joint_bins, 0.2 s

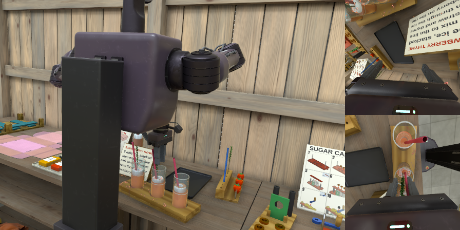R joints 102 1 -118 120 -63 -2 119, 275 4 177, 0 -5 -100, -100 5 0, 26. L joints 57 65 -76 111 -49 -1 102, 466 151 186, 21 -53 -82, 47 79 -39, 110. Torso joints 870. Base. Camera -614 -506 570, 87 46 -19, 48 -88 7

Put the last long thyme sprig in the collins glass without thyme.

134 133 135 134 125 133 130 61 128 128 128 128 128 128 128 255 128 128 128 128
